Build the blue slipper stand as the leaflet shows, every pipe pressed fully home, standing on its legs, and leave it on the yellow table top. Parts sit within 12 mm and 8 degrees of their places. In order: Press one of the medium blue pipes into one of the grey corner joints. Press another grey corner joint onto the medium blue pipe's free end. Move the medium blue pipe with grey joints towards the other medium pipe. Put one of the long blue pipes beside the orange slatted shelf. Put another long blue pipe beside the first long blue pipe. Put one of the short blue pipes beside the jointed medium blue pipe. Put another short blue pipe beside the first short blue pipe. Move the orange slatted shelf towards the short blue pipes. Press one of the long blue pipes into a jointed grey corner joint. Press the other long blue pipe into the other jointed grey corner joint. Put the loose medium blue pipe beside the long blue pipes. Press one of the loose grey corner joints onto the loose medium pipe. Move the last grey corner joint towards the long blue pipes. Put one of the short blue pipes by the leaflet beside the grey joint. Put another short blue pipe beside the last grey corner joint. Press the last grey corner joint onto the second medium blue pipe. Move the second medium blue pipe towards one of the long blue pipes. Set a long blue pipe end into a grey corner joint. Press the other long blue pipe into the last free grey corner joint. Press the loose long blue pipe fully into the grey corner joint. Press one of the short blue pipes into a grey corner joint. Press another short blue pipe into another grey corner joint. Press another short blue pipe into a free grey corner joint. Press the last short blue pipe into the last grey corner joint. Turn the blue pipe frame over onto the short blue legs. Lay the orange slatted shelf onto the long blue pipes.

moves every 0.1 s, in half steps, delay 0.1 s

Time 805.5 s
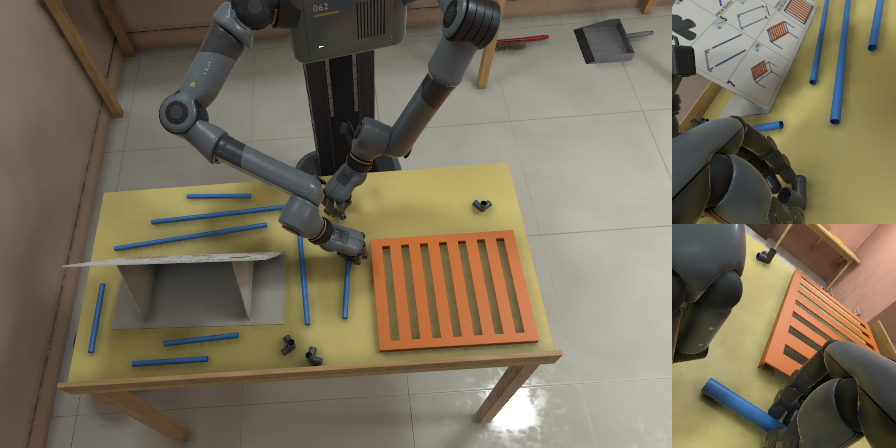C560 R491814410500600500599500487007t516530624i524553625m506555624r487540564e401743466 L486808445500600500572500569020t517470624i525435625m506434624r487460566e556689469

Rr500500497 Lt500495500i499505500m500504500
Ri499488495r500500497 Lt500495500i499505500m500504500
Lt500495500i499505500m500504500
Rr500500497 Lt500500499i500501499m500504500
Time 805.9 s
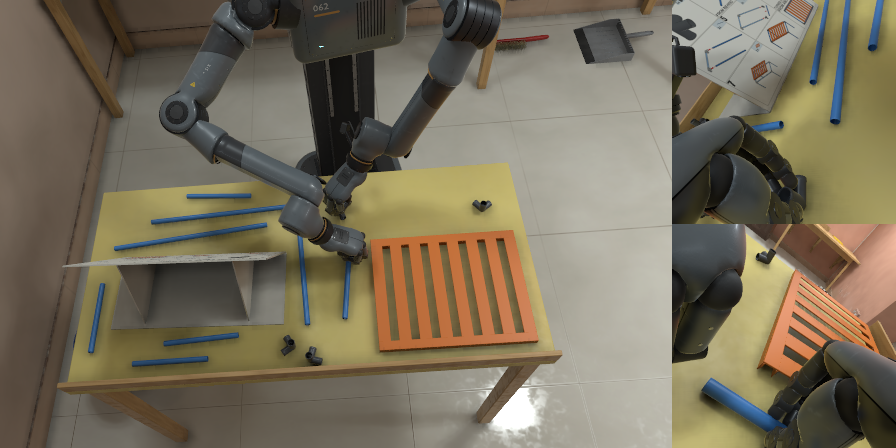C560 R491814410500600500599500487007t516530624i524553625m506554624r487541560e401743466 L486808445500600500572500569011t517466624i525439625m506438624r487460566e556689469

Li500500499m500505500
Lt501492498i500505499m500501499
Rr500501498 Lt502484496i499508498m500503498r500500497
Lt501485496m500502498
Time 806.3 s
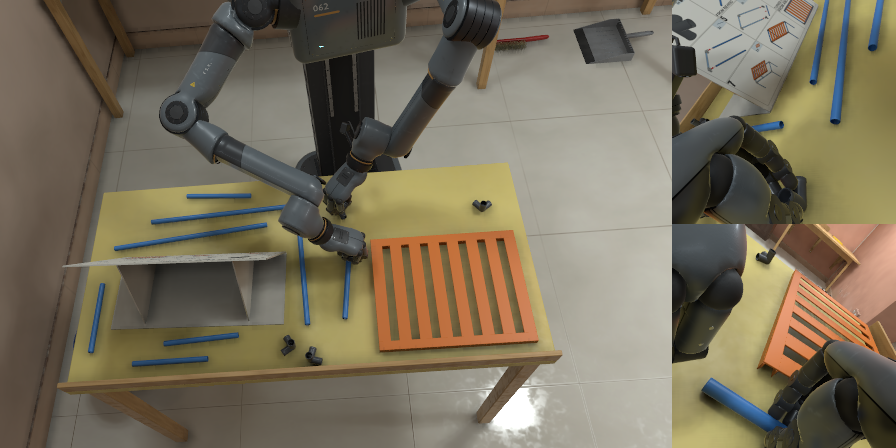C560 R491814410500600500599500487007t516530624i524553625m506554625r487541558e401743466 L486808445500600500572500569009t517465624i525440625m506439624r487460566e556689469

Lt501486496i499508498m500505498r500500497
Rt504524492r500502499 Lt502486495i499509497m500506497r500500497
Lt502485495r500500497
Lr500500497
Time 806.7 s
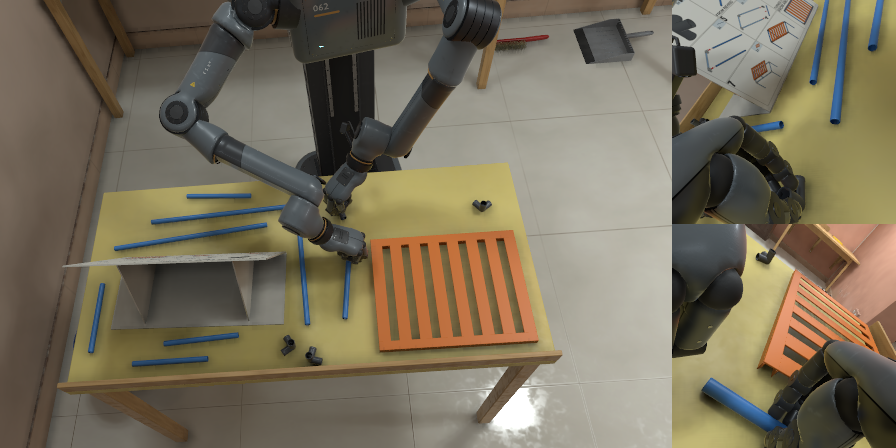C560 R491814410500600500599500487007t516530624i524553625m506554625r486543556e401743466 L486808445500600500572500569008t516464623i525441625m506439624r487460562e556689469

Lr500500497
Lt502484495i499509497m500507498
Lr500499498
Lm500507497r500499498
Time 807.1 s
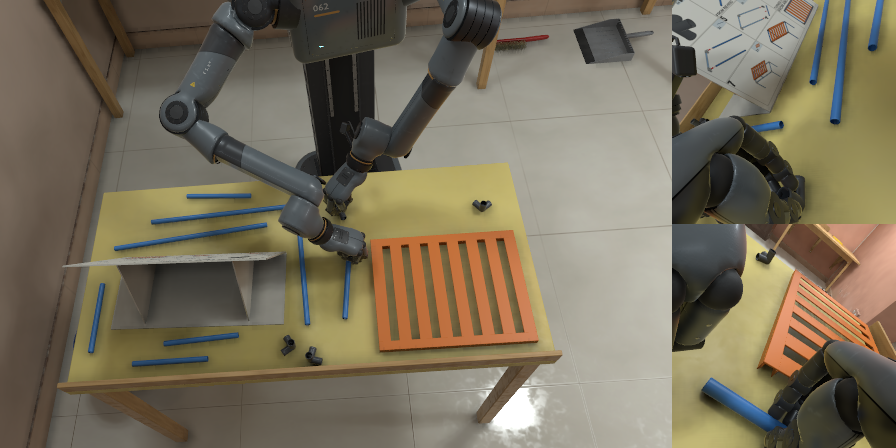C560 R491814410500600500599500487007t516530624i524553625m506554625r486543556e401743466 L486808445500600500572500569008t516464624i525441625m506439624r487459559e556689469

Lt503483494i499510497
Lr500499499
Lm500507497
Li499510496r500499499
hold
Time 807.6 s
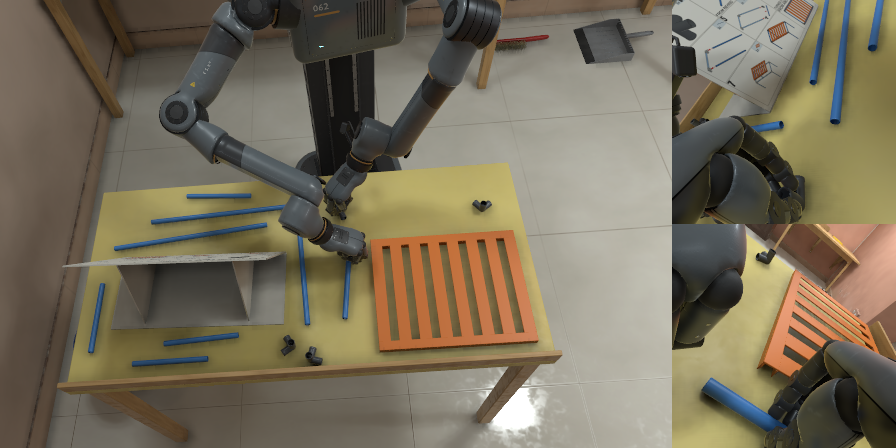C560 R491814410500600500599500487007t516530624i524553625m506554625r486543556e401743466 L486808445500600500572500569008t517464624i525441625m506439624r487458557e556689469

Lt502482494m500508497
Lt502482493
Lt502481493i499511496
Lt503481493m500508496
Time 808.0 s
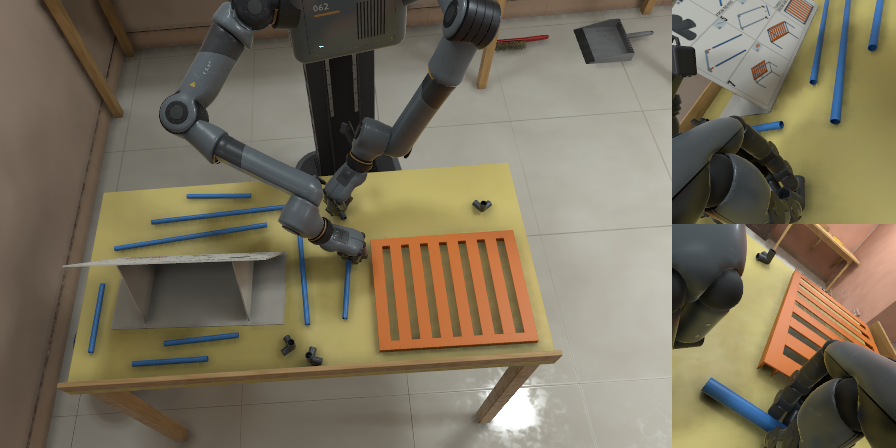C560 R491814410500600500599500487007t516530624i524553625m506554625r486543556e401743466 L486808445500600500572500569007t516464623i525441625m506439624r486458556e556689469

hold
hold
hold
hold
R500500500 L500492500
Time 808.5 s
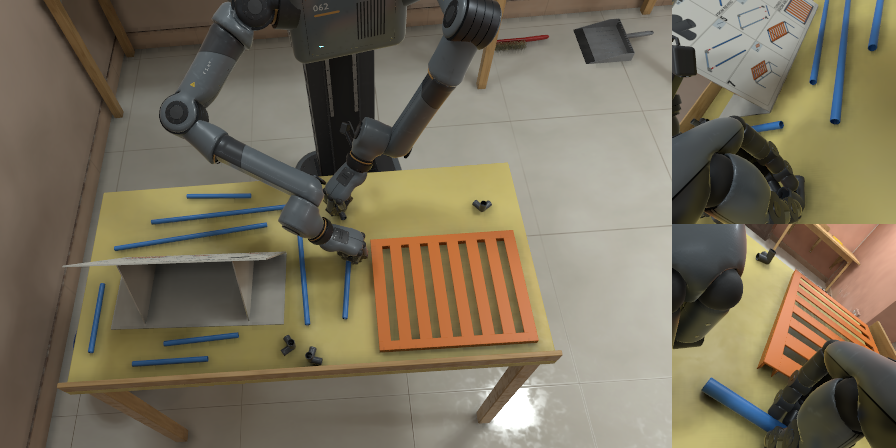C560 R491814410500600500599500487007t516530624i524553625m506554625r486543556e401743466 L486808445500600500572500569007t516464624i525441625m506439624r486458556e556689469

R500492500 L500484500
R500476500 L501470499500498500500
R500460500 L501458499
R499456499500504500500 L501456499500492500500
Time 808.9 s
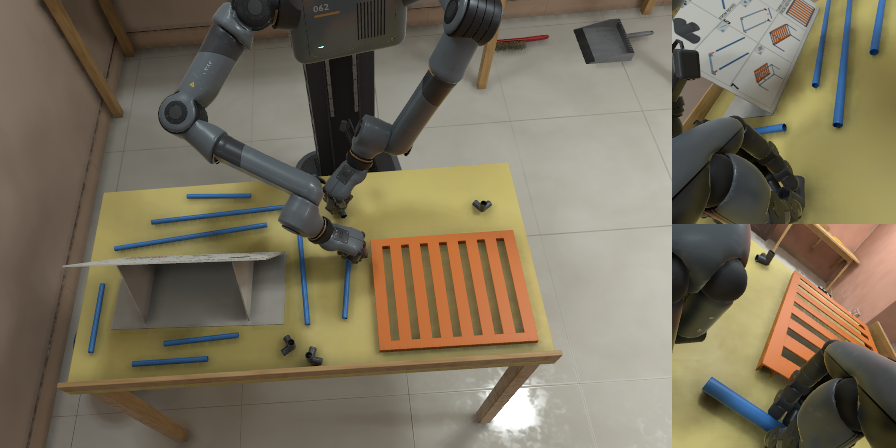C560 R491811410500600500599500487007t516531624i524553625m506554625r486543556e400741466 L486804445500600500572500570007t516464624i525441625m506439624r486458556e557683471

R494466495499510501500 L504464496500486500500e496466513
R489484488497514500500 L508480491500478500500e494476510
R486502485497518500500 L511494491500470500500e490488505
R488516489497520500500 L514504491500466500500e493500499
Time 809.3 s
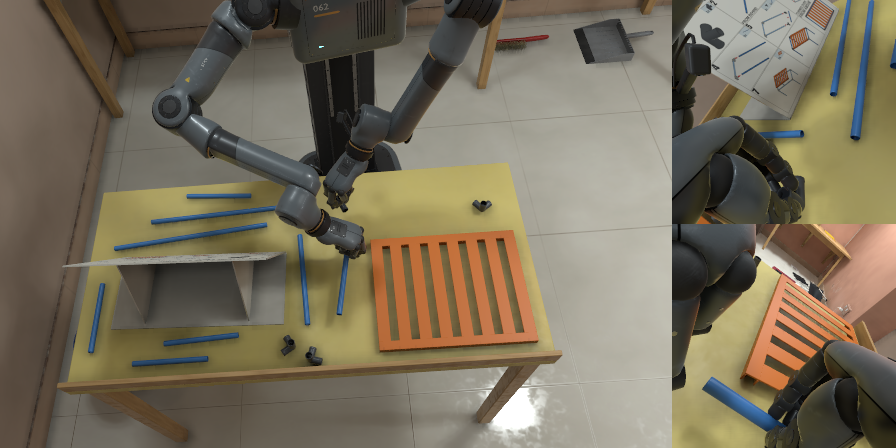C560 R489805408500600499598500479007t516531624i524553625m506554625r486543556e397740467 L487797444500600500562500578007t516464624i525441625m506439624r486458556e555678473

R493524496497516500500t505523493i499487495 L512506489500466500500e496506496
R497530503 L512508489500464500500e500512494
R502528507499504501500 L512508489500464500500e504516493
R502520507 L514508491501464499500e507520493
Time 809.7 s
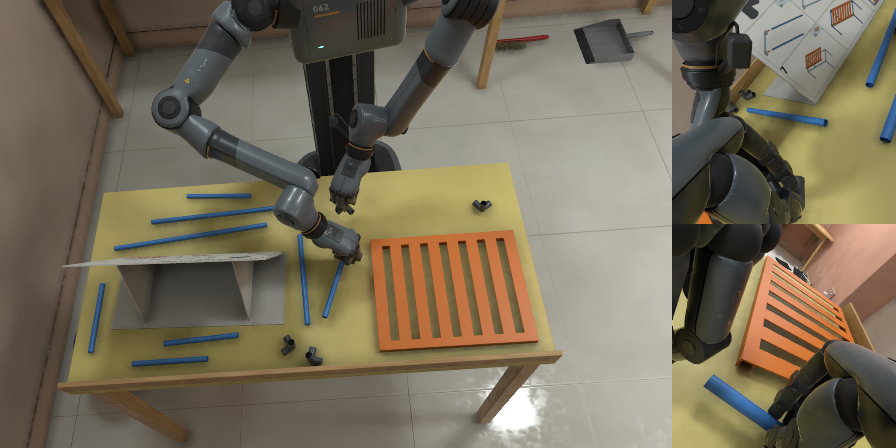C560 R488810408499600497595500470006t517531624i524554625m506554624r486543556e397743469 L490799441500600501539499592007t517464624i525441625m506439624r486458556e555680472

R502512507t503521493i499486494m500492496 L514508491503464500500e509524492
Rt500511496i499492498r500500501 L515508489500466500500e512526492
Rt500506498i500495499m500501501r500499502 L513508488500466500500
Rt500502499i500497499m500503502r500499503 L512508489500466500500
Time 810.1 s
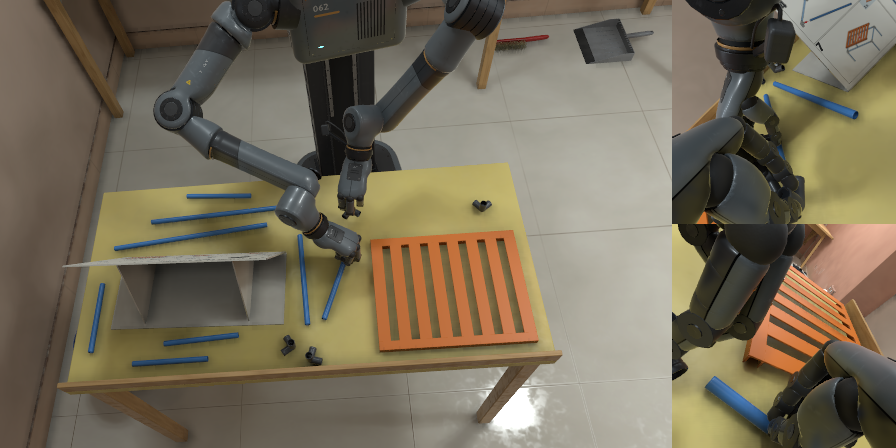C560 R488812409499600497595500469000t517540622i524550625m506547621r486543556e397743469 L493800439499600502514498599007t517464624i525441625m506439624r486458556e557685470

Rt500503500i500496499m500502502r500498504 L512510489500466500500
Rt500505499 L508518491500472500500
Rr500499503 L507524493501480499500e497530492
Rm500501501 L505528494501488499500e511540491
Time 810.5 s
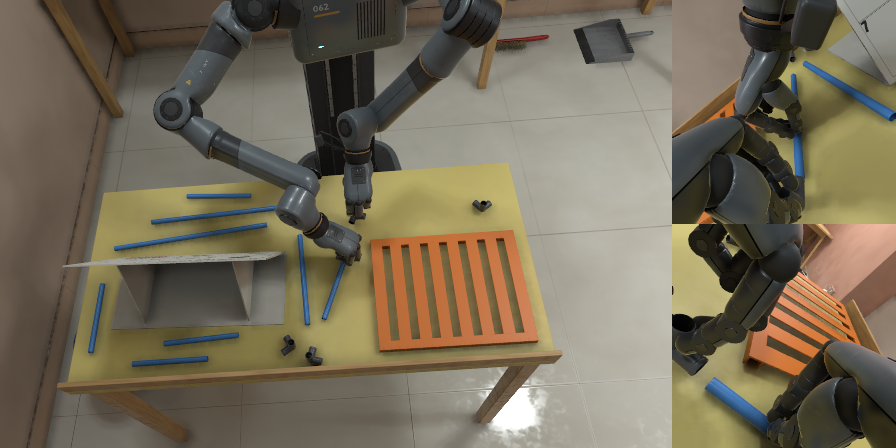C560 R488812409499600497595500469000t517539623i524550625m506548622r487541561e397743469 L495804437499600502491498600007t517464624i525441625m506439624r486458556e556690468

L503530497500494500500
L501524499
L500516500
R499506501 L500508500
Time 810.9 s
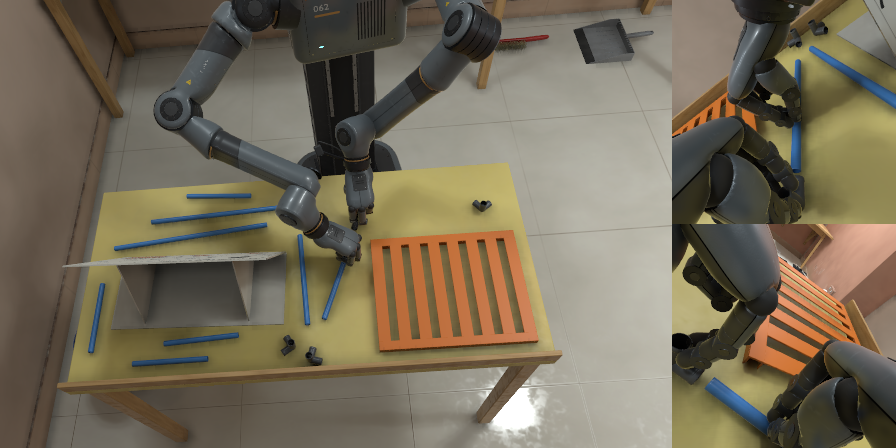C560 R488812409499600497595500469000t517539623i524550625m506548622r487541562e397743469 L496809437499600502487498599007t517464624i525441625m506440624r486458556e557696467

L500508500
hold
hold
hold
hold
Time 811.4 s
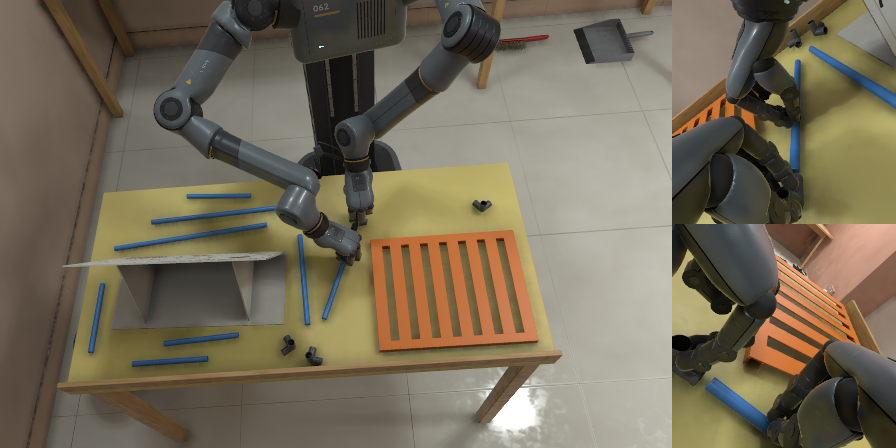C560 R488812409499600497595500469000t517539623i524550625m506548622r487541562e397743469 L496809437499600502487498599007t517464624i525442625m506440624r486458556e557696467

Li499512495m500508497
hold
hold
hold
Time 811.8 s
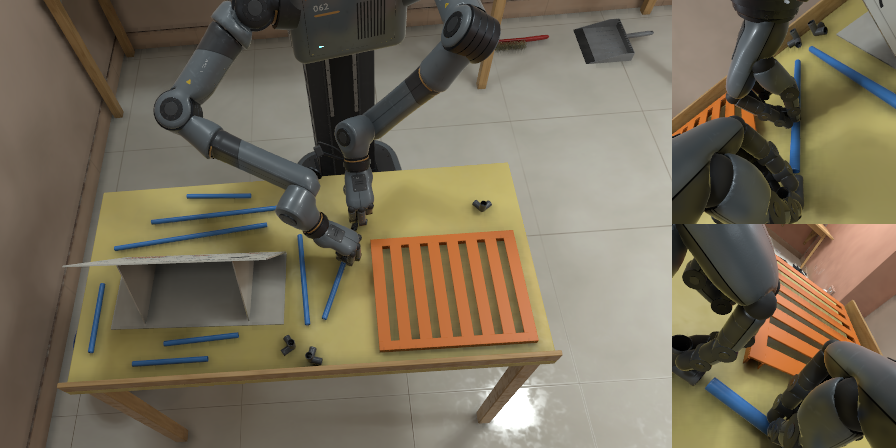C560 R488812409499600497595500469000t517539623i524550625m506548622r487541562e397743469 L496809437499600502487498599007t517464624i524442624m506440624r486458556e557696467

hold
hold
hold
hold
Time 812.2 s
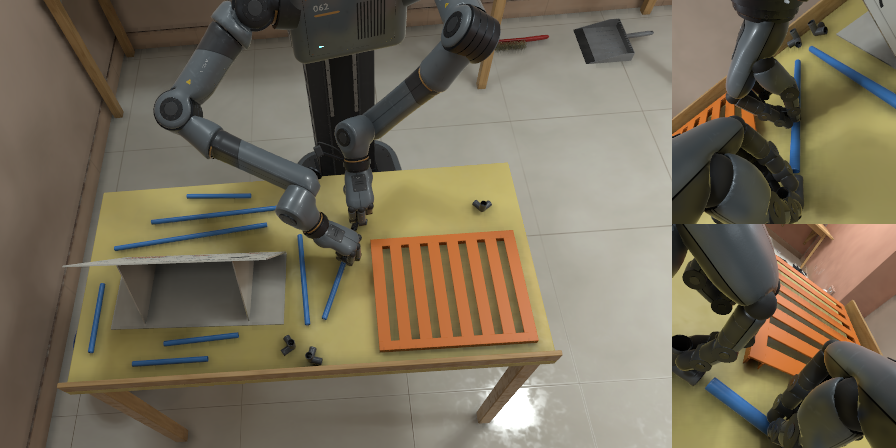C560 R488812409499600497595500469000t517539623i524550625m506548622r487541562e397743469 L496809437499600502487498599007t517464624i524442624m506440624r486458556e557696467

hold
hold
hold
hold
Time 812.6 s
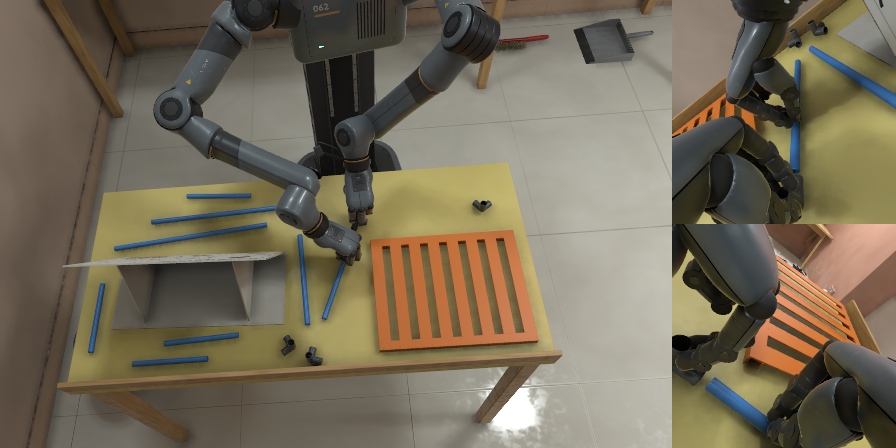C560 R488812409499600497595500469000t517539623i524550625m506548622r487541562e397743469 L496809437499600502487498599007t517464624i524442624m506440624r486458556e557696467

hold
R501504501496498502500
R502502504490498502500
R505500507486496504500
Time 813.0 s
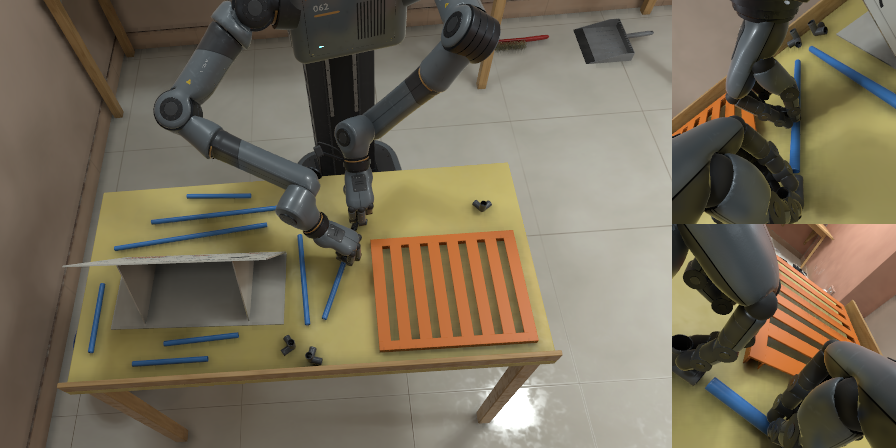C560 R488812409498600494595500469000t517539623i524550625m506548622r487541562e397744470 L496809437499600502487498599007t517464624i524442624m506440624r486458556e557696467

R506496508483496507500
R506494508485496505500
R505494507487496502500t501506498i500498498
R502498504493498502500t501507498i500497498m500499500
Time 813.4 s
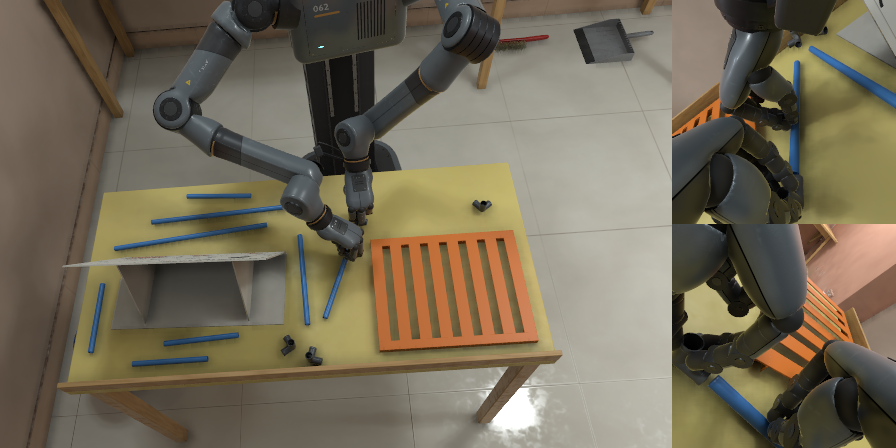C560 R490811410495598483596500472000t517539623i524550625m506548623r487541562e395745472 L496809437499600502487498599007t517464624i524442624m506440624r486458556e557696467

R502502504t501508497r500500499
R502502504t501508497i500495498m500498499
Rt501509497
R500498500t501509497i499494498m500497499r500501499
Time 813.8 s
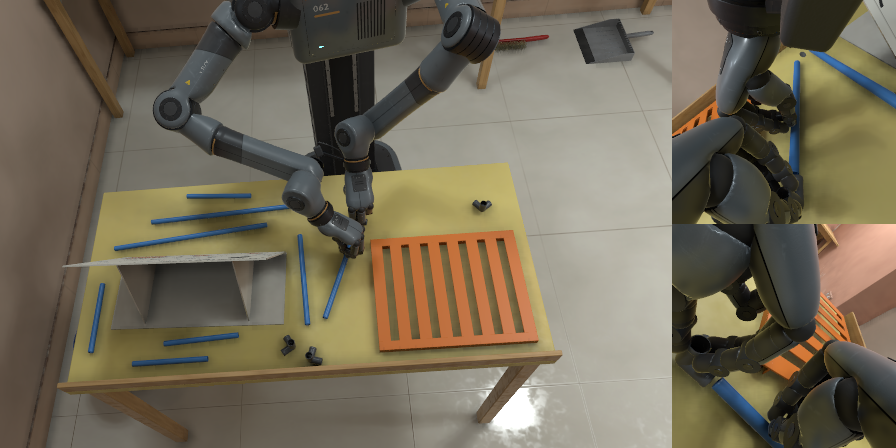C560 R490811411495598481596500473000t517540622i524551624m506548623r487541561e395745472 L496809437499600502487498599007t517464624i524442624m506440624r486458556e557696467

R500498500t501507498i500495499m500499500r500500497
R500498500503500500500t500501500i500498499m500502501r500501497
R500500500506500500500t500501500i500498499r500500499
R500506497511500497500t500501499i500499499r500500501
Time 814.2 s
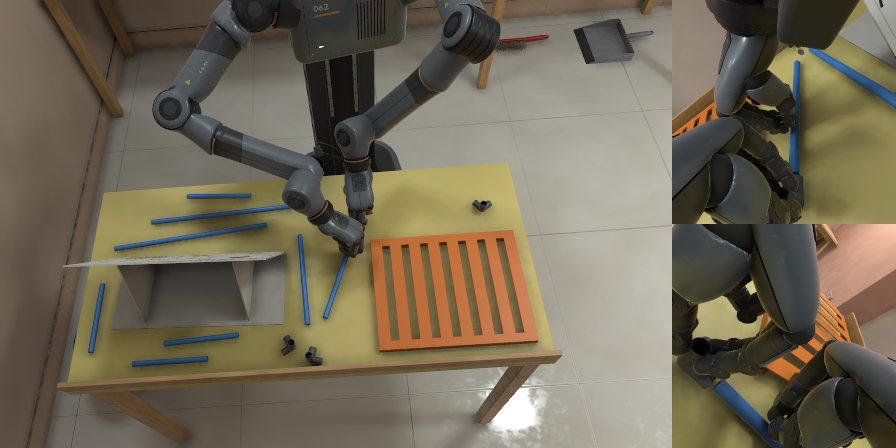C560 R490810412495598482596500473000t517540623i524551625m506549623r487542558e395745472 L496809437499600502487498599007t517464624i524442624m506440624r486458556e557696467

R500514497519500493500r500500502
R500516500519500493500i500498499r500500502
R503512503514500496500t500502500
R503512508510500498500t501505499i499494499m500498499r500499501
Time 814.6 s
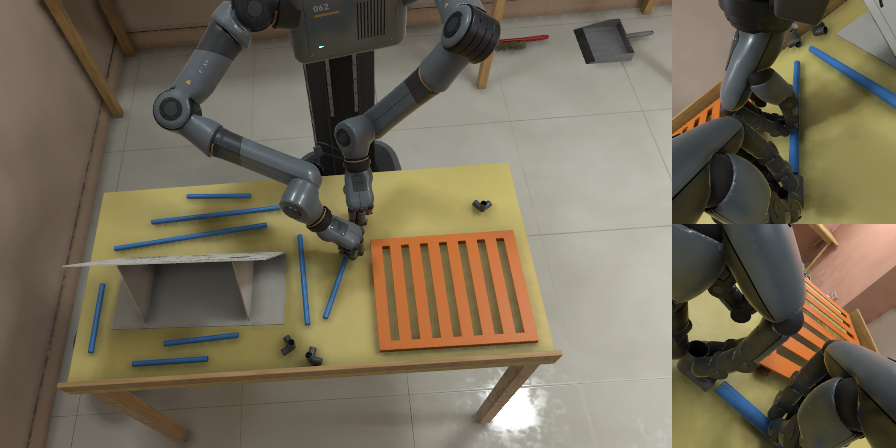C560 R490812412499600494596499473000t516539622i524551624m506550624r487542560e397743470 L496809437499600502487498599007t517464624i524442624m506440624r486458556e557696467

R502514510507500498500m500498499r500499501
R500518506507500498500
R499522504508500500500r500500501
hold
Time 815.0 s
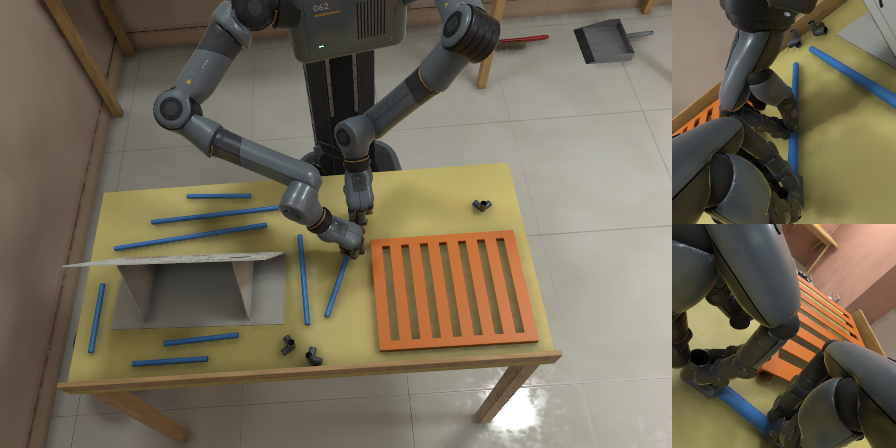C560 R491812413500600498596499473000t515539623i524549624m506550624r487541561e397743469 L496809437499600502487498599007t517464624i525442624m506439624r486458556e557696467

hold
Lt502482494
hold
hold
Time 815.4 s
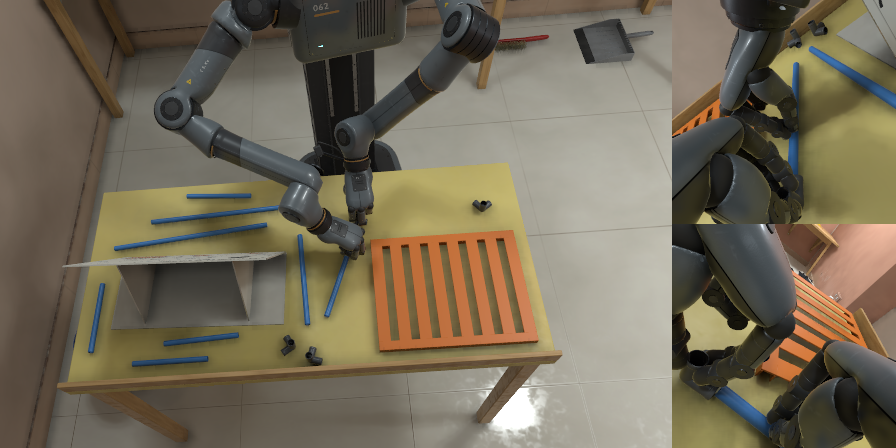C560 R491812413500600499596499472000t515539623i524548624m506550623r487541562e397743469 L496809437499600502487498599007t516464624i524442624m506439624r486458556e557696467

hold
hold
hold
hold
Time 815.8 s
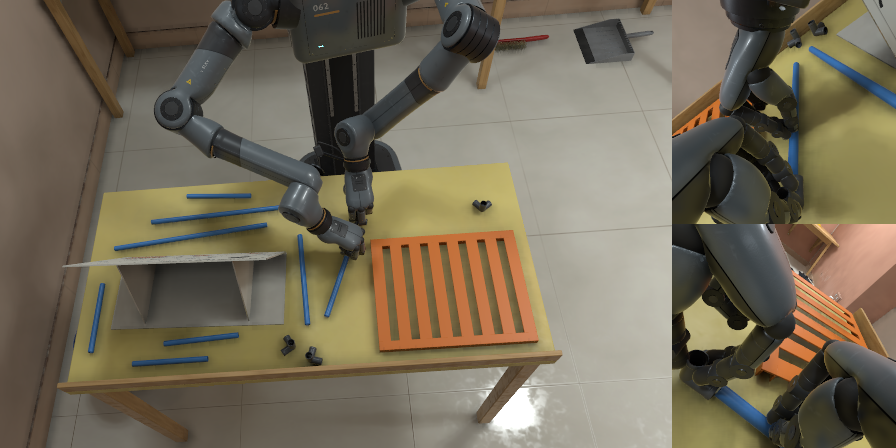C560 R491812413500600499596500473000t515539623i524548624m506550623r487541562e397743469 L496809437499600502487498599007t516464624i524442624m506440624r486458556e557696467

hold
hold
hold
hold
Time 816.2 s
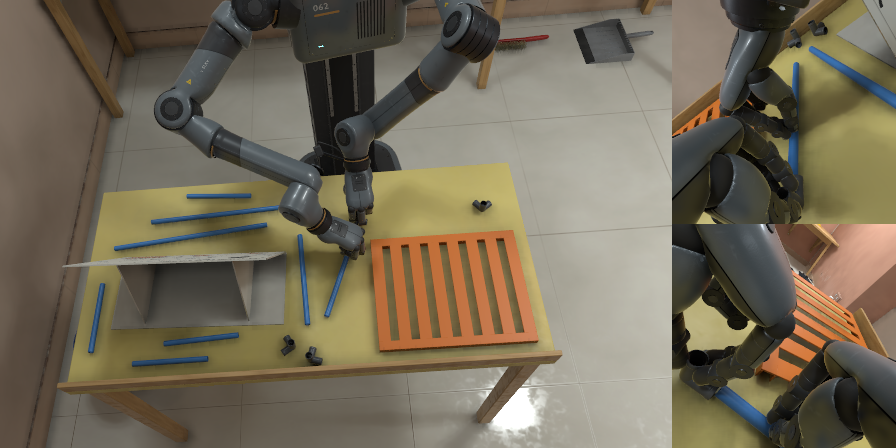C560 R491812413500600499596500473000t515539623i524548624m506550623r487541562e397743469 L496809437499600502487498599007t516464624i524442624m506440624r486458556e557696467

hold
hold
hold
hold
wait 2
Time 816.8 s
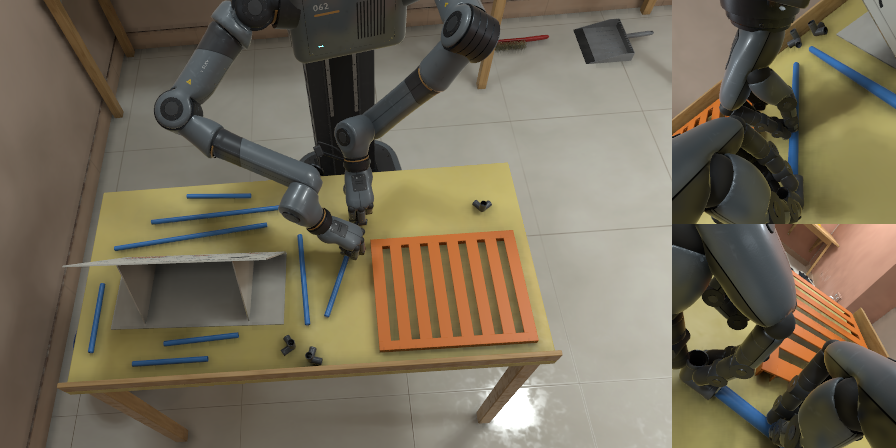C560 R491812413500600499596500473000t515539623i524548624m506550623r487541562e397743469 L496809437499600502487498599007t516464624i524442624m506440624r486458556e557696467

hold
hold
hold
hold
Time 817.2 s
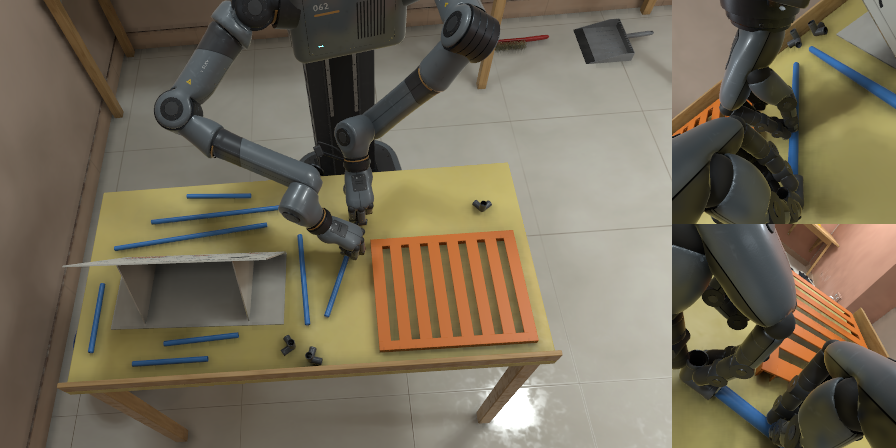C560 R491812413500600499596500473000t515539623i524548624m506550623r487541562e397743469 L496809437499600502487498599007t516464624i524442624m506440624r486458556e557696467

hold
hold
hold
hold
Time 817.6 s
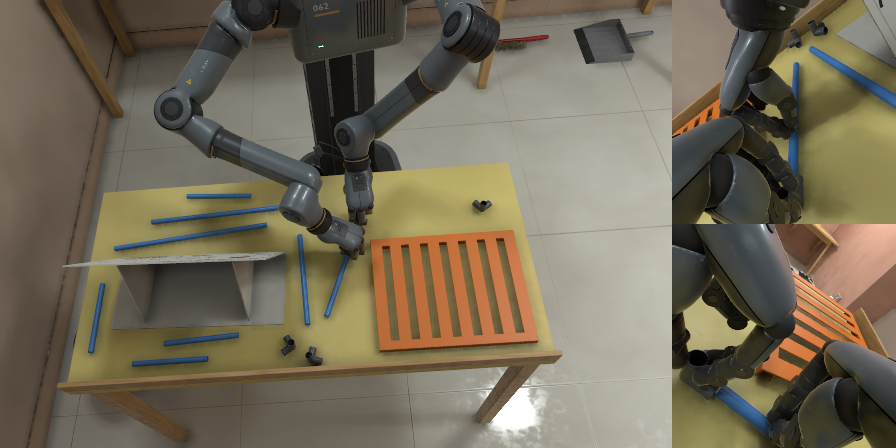C560 R491812413500600499596500473000t515539623i524548624m506550623r487541562e397743469 L496809437499600502487498599007t516464624i524442624m506440624r486458556e557696467

R500520503503498500500 Lm500507498
R500518503
R500514503503496500500
R500512503503496500500
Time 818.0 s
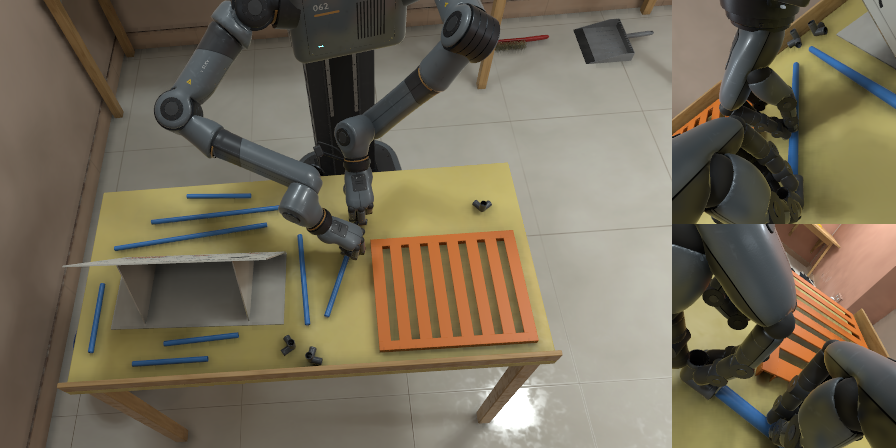C560 R491812413500600499596500474000t515538623i524548624m506550623r487541562e397743468 L496809437499600502487498599007t516464624i524442624m506439624r486458556e557696467

R503508503503496500500
R503506503
R503504503503496500500
R501502501
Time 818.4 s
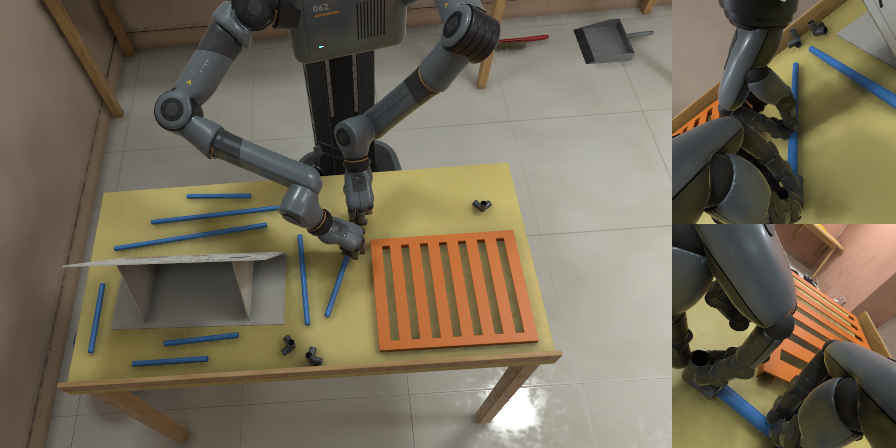C560 R491812413500600500597500476000t515539623i524548624m506549623r487541562e398743468 L496809437499600502487498599007t516465624i524442624m506440624r486458556e557696467

R501500501500498500500
hold
Rt502507499i500499499
Rt502508498i500498499m500498499
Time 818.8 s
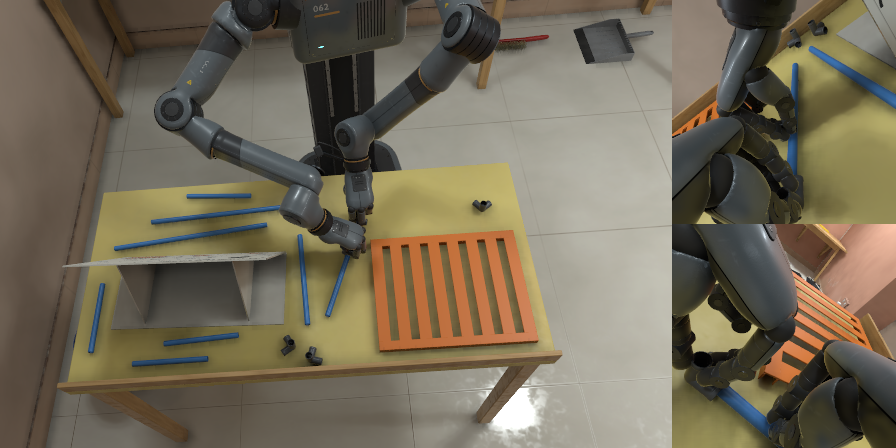C560 R491812413500600500597500477000t516539623i524549624m506549623r487541562e398743468 L496809437499600502487498599007t516465624i524442624m506440624r486458556e557696467

Rt502509497i500498498r500500499
Rt502510497m500497499
Rt502511496i500497498r500501498
Rt502512496i500496498m500496498
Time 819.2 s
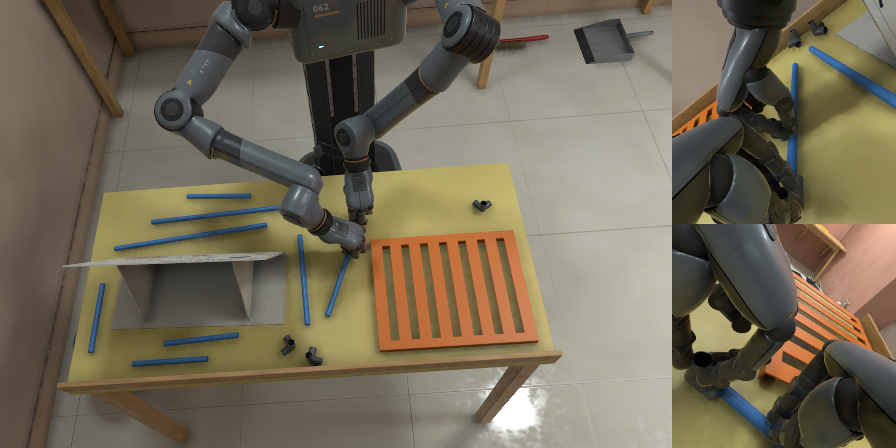C560 R491812413500600500597500477000t516539623i524548624m506549623r487541561e398743468 L496809437499600502487498599007t516465624i524442624m506440624r486458556e557696467

Rt502511496i500497498m500497498
Rt502506499i500496499m500499500 L500500500500500500500
Rt502506498i500500499r500499501
Ri500496499
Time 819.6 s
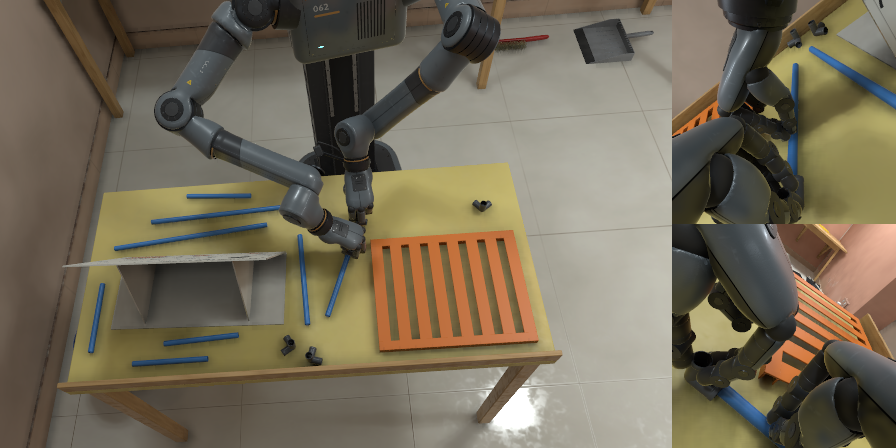C560 R491812413500600500597500477000t516539623i524549625m506549624r487542560e398743468 L496809437499600502487498599007t516465624i524442624m506440624r486458556e557696467

Rm500498499r500499502
hold
hold
hold
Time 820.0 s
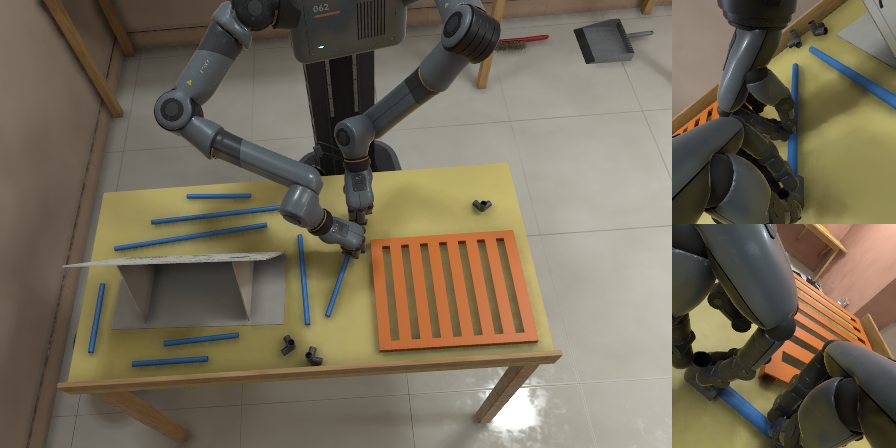C560 R491812413500600500597500477000t516540623i524549625m506549624r487541562e398743468 L496809437499600502487498599007t516465624i524442624m506440624r486458556e557696467

R500500500
hold
Ri500498498m500499499
Rt502507498
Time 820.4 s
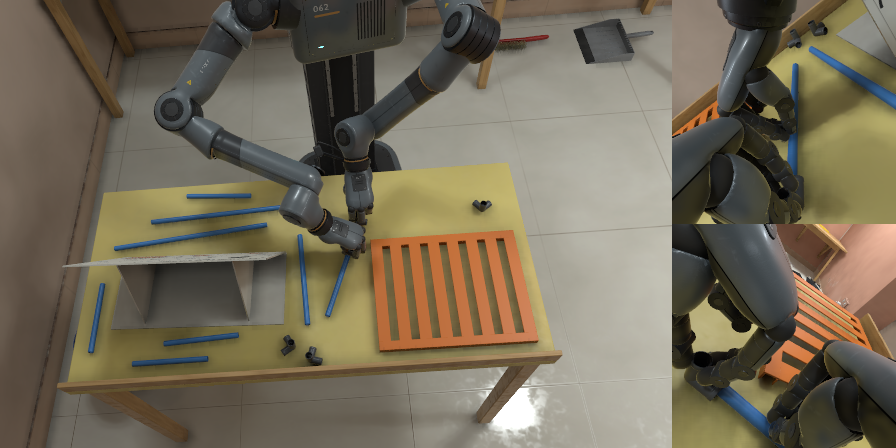C560 R491812413500600501597500477000t516540623i524549624m506549624r487541562e398742468 L496809437499600502487498599007t516465624i524442624m506440624r486458556e557696467

Rt502508498m500498499r500500499
Rt502509498i500496499
Rt502508498i500494499m500496499r500501499
Rt501504499m500498499
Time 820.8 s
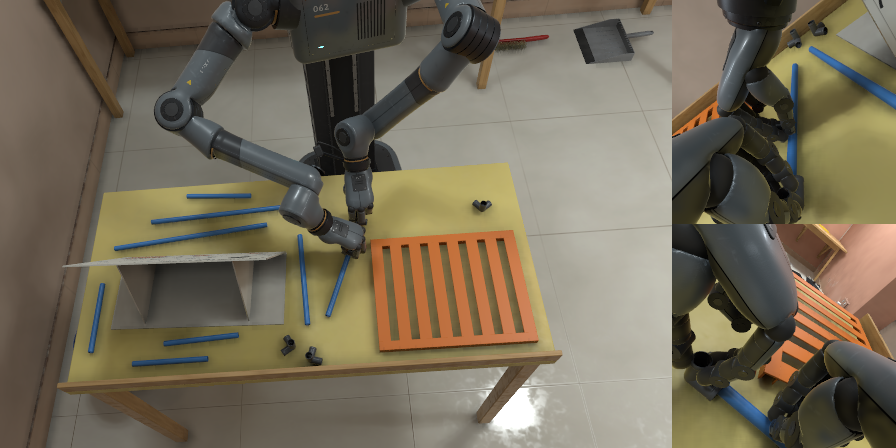C560 R491812413500600500597500477000t516541623i524551625m506549624r487541561e398742468 L496809437499600502487498599007t516465624i524442624m506440624r486458556e557696467

Ri499493498
Rr500500501
Ri500498498m500499499
Rt502506498r500499501 Lt504481494m500507497
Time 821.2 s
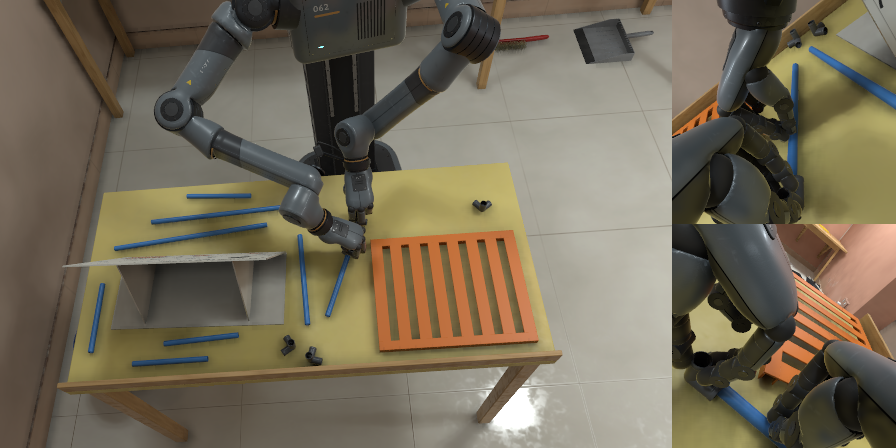C560 R491812413500600500597500477000t516540623i524550625m506549624r487541562e398742468 L496809437499600502487498599007t516465624i524442624m506440624r486458556e557696467

Rt502509497i500496498m500497499
Rt502510496m500496498r500500499
hold
Rt501504499i499493498m500497499
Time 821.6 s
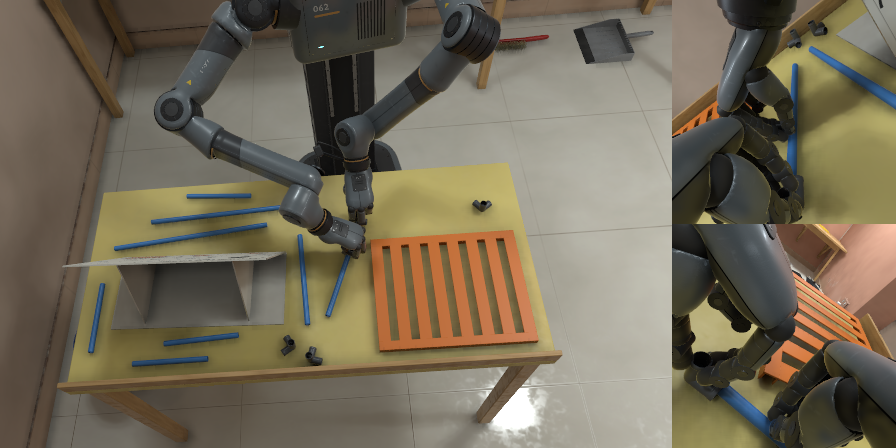C560 R491812413500600500597500477000t516542623i524551625m506549624r487541561e398742468 L496809437499600502487498599007t517465624i524442624m506440624r486458556e557696467

hold
Ri500497498m500499499r500500501
Rt502507498i500497499m500499499
Rt502508497i500497498m500498498r500500501
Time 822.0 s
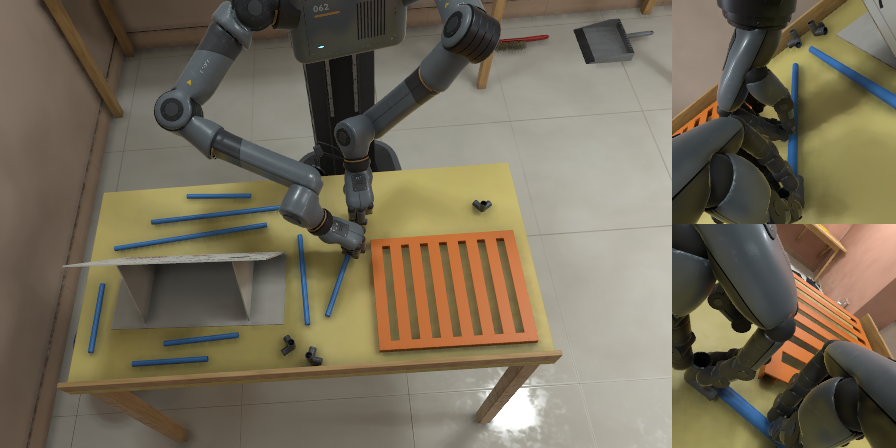C560 R491812413500600500597500477000t516541623i524551625m506549624r487541562e398742468 L496809437499600502487498599007t517465624i524442624m506440624r486458556e557696467

Rt502509497i500495498r500500499
Rm500496498
Rt502510496i500494497r500500498
Rt502511496i499493497
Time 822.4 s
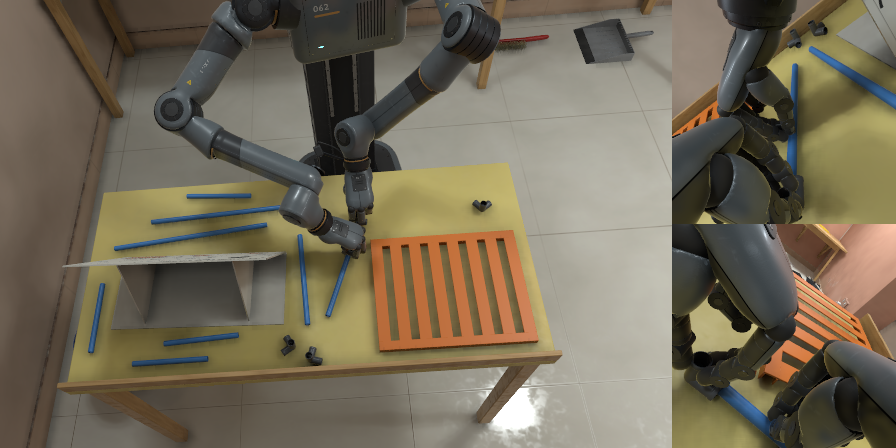C560 R491812413500600500597500477000t516542623i524551624m506549623r487541561e398742468 L496809437499600502487498599007t517465624i524442624m506440624r486458556e557696467

Rt502509497i499492498m500495499
Rt501504499i499493498m500498499
Rr500500501
hold
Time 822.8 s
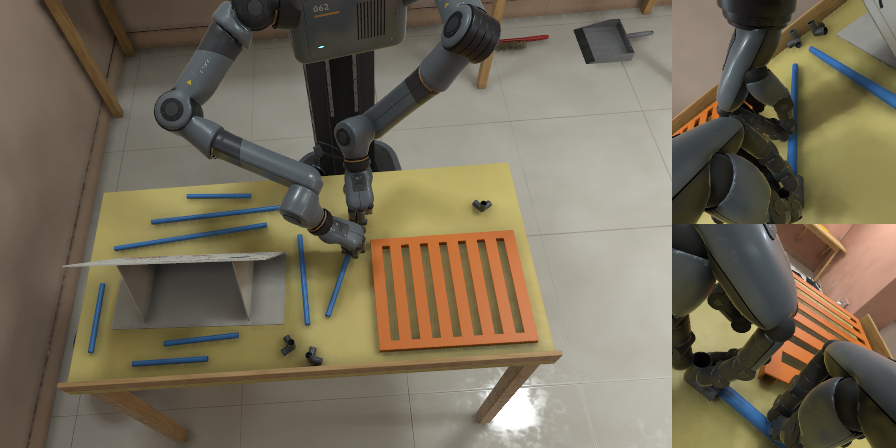C560 R491812413500600500597500477000t516539623i524548624m506548623r487541560e398742468 L496809437499600502487498599007t517465624i524442624m506440624r486458556e557696467

Rt502505499i500500499m500500499r500500502
Rt502507498
Rt502508497i500500499m500499499
Rt502509497i500498499
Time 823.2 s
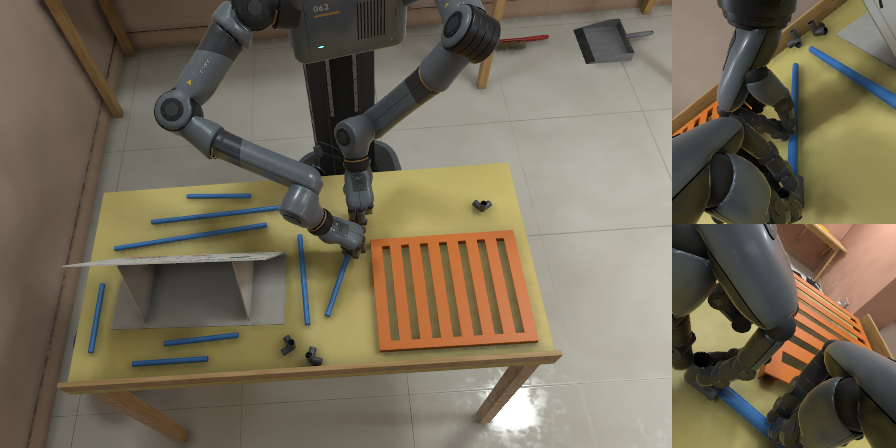C560 R491812413500600500597500477000t516539623i524548624m506549623r487541562e398742468 L496809437499600502487498599007t517465624i524442624m506440624r486458556e557696467

Rt502511496i500497498m500497499r500500499
Rt502512496i500496498m500496499r500500498
Rt501504499i500501500m500500501r500500497 Lt502481493
Rt501502499i500502500r500501498
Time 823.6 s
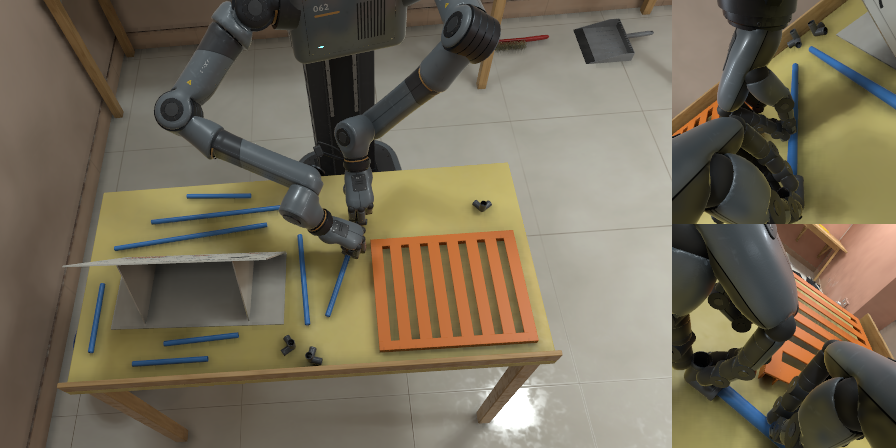C560 R491812413500600500597500477000t515540623i524548624m506548624r487541560e398742468 L496809437499600502487498599007t517465624i524442624m506440624r486458556e557696467

Rt502506498i500500499m500499499r500500501
Rt502513495i500496497m500496497r500500501
Rt503518493i499493496m500494496r500500499
Rt503518494r500501498
